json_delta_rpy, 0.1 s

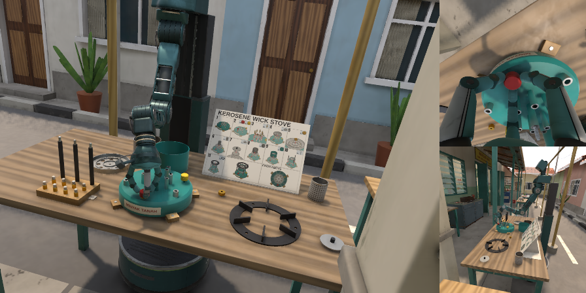R 539 173 85, -1 0 -100, -78 -62 1, 31, tips 0 -25 152, 21 12 152, -20 11 153. Base. Camera 1279 621 595, -89 -26 -36, -32 94 12

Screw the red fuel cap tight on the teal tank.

{"arm": {"position": {"x": 0.2, "y": -0.3, "z": 2.0}, "rotation": {"roll": 0.1, "pitch": 0.5, "yaw": 11.2}, "grip": 0.24, "thumb": {"thumb_x": 0.0, "thumb_y": -1.6, "thumb_z": -0.9}, "index": {"index_x": 1.7, "index_y": 0.4, "index_z": -0.1}, "middle": {"middle_x": -2.0, "middle_y": 1.0, "middle_z": -0.3}}}
